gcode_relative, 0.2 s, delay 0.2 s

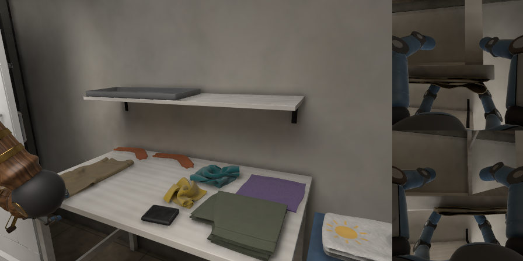R 487 -2 -19, 78 11 -61, 33 76 56, 110, tips 0 -65 179, 64 0 179, 0 65 179, -65 0 179. L 489 181 -20, 78 -11 -61, -33 76 -56, 110, tips 0 65 179, 65 0 179, 0 -65 179, -65 0 179. Base. Camera -103 -1020 545, 85 46 -25, 47 -88 -3

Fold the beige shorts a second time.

T1 G91 G1 X-5.1 Y0.0 Z-0.2 A0.0 B0.0 C0.0 S95.3
T2 G91 G1 X-4.9 Y-0.3 Z0.1 A0.0 B0.0 C0.0 S106.2
